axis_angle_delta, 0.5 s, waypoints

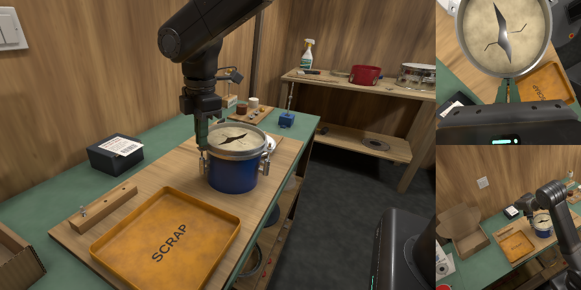R 575 9 964, 0 0 -100, -90 44 0, 5. Base. Camera 269 395 1230, 48 -72 -49, -82 -57 2

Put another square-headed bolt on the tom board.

position: 0.0 0.0 0.4; rotation: -0.04 -0.04 1.00 5.9; gripper: 0.1
base: 0.1 0.1 0.0
